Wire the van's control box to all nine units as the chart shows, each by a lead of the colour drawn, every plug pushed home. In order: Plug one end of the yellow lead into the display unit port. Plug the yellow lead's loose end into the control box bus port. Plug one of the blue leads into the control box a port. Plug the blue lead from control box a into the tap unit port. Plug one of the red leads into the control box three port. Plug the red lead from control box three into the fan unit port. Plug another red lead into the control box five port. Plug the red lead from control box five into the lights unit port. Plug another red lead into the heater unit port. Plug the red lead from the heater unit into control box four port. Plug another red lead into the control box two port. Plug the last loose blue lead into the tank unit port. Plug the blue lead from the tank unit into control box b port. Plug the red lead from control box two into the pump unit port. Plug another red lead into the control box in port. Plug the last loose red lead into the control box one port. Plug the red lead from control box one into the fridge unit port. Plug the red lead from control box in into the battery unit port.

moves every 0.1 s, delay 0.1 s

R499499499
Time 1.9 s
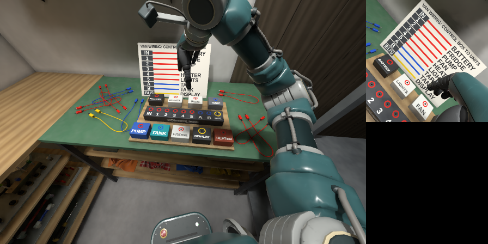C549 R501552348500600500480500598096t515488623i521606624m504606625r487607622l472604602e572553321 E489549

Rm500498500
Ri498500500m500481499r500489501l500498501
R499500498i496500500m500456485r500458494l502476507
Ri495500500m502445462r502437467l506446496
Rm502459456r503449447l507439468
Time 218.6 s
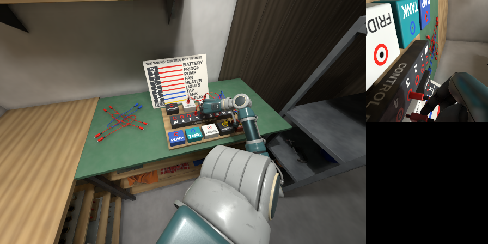C549 R530622382474563573405495470000t515536624i516556625m507545563r490543556l479542551e574619283 E446549

R500499499
hold
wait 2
R500502499499500500500
R501504499498500500500
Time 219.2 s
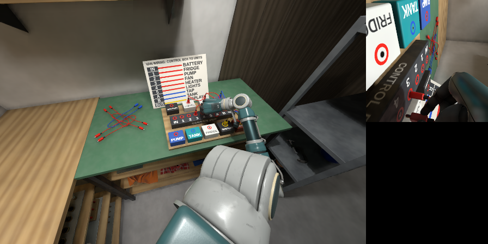C549 R530622382474563573405495470000t515536624i516556625m507545563r490543556l479542551e574619283 E446549

R500504499
R499503499
R499504499
R499505500
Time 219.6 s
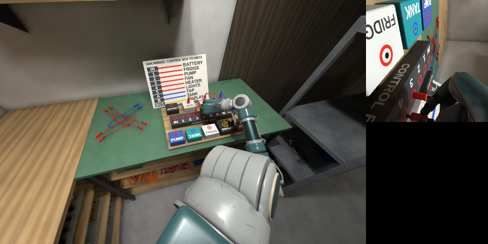C549 R530624382474564572405495470000t515536624i516556625m507545563r490543556l479542551e574619282 E446549

hold
hold
hold
R501502499500500505500
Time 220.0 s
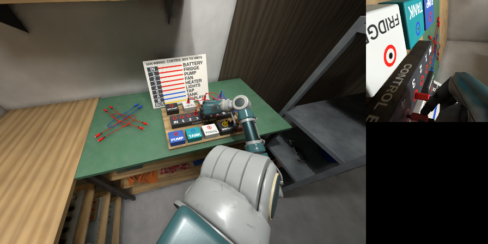C549 R530625382474564572405495470000t515536624i516556625m507545563r490543556l479542551e574620282 E446549

R503502499500500509500
R502503499501500507500
R501503500
R500504500
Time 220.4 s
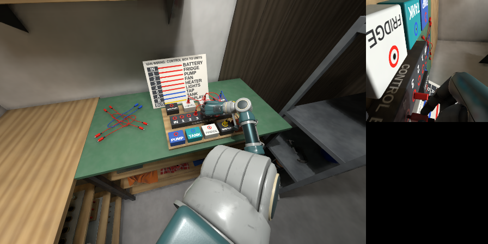C549 R531625382468561573406486470000t514536624i516556625m507545563r490543556l479542551e572622281 E446549

R499504500
R499505500t505523491
R499505500
R499506500
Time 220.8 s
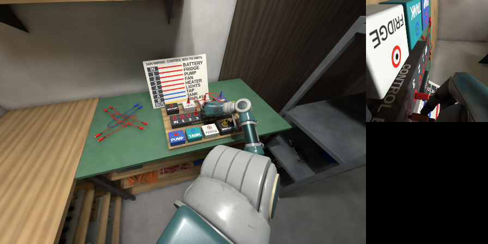C549 R531625382468560573406486470000t514536624i516557625m507545563r490543556l479542551e571622281 E446549

R499507500
R500507501
R500508501
R499508501
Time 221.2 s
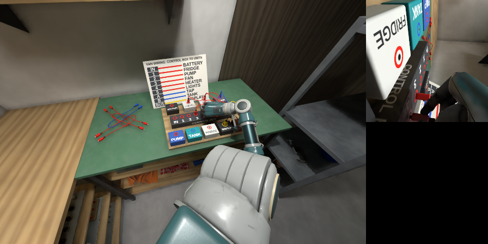C549 R531626383468560573406486470000t513536623i516557625m507545563r490543556l479542551e571622281 E446549

R499508500
R500507500
R500508500
Rt507522491
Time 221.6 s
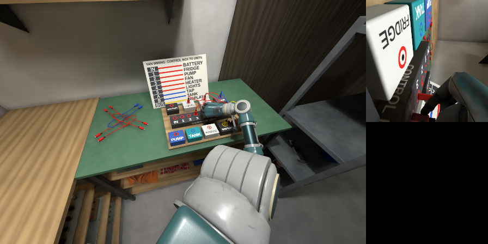C549 R531627383468560573406486470000t513537623i516557626m507545563r490543556l479542551e571622281 E446549

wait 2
R499504500t504511496i502487495
R499501500t499500500i500499500
R499501500t500499500i500501500
R500500499t500499500i500501500
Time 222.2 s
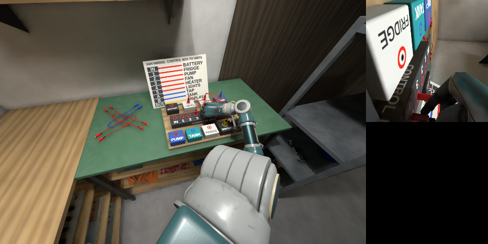C549 R531627382468560573406486470001t513536623i516558626m507545563r490543556l479542551e571622281 E446549

R502495493t501498500i500501500
R505487487t501497500i500502500
R507473482t500497500i499503499
R508461480t501498500m500500502r500498502l500499502
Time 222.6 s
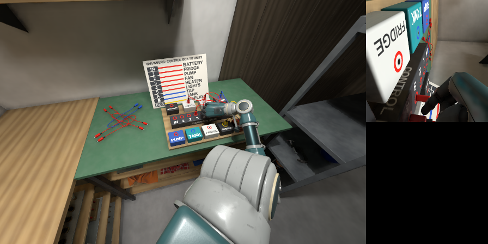C549 R532625379468561573406486470004t513533623i516560626m507545563r490543556l479542551e572622278 E446549

R507455482m500498507r500498506l500498505
R505454485t502499501i500501500m500499504r500500505l500499504
R503453489m499499506r500499503l500499502
R502455492m499501504r500500502l500500502
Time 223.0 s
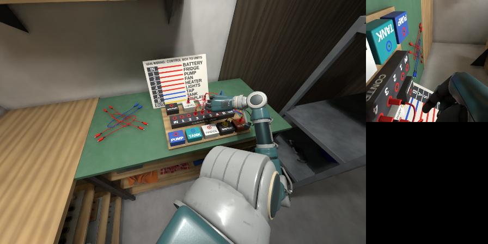C549 R535606372468561573406487470007t514531624i515563625m507544568r490541561l478540555e578617277 E446549

R501473495r500500502
R500491497m500500502r500500502
Rm500500502r500500502l501500502
Rr500500502
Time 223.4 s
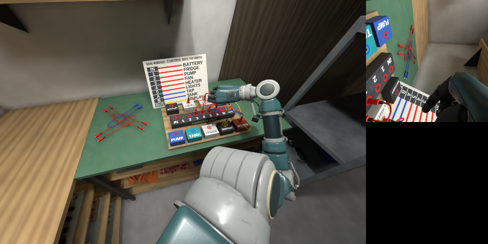C549 R536594370468561573406486470008t515531624i515563625m506544572r490541563l478540557e581613281 E446549

Rm500500502r500500502
Rl500500501
Rr500499501
Rl500499501
R499498499
R499493499e502491501
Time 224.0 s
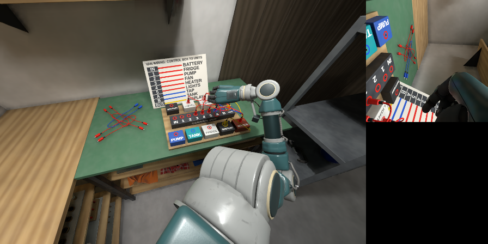C549 R536594370468561573406486470008t515531624i515563625m506544574r490540566l479539559e581614281 E446549

R499486499e502484500
R499480499e501479501
R499475499e501477503
R499474500e501477504
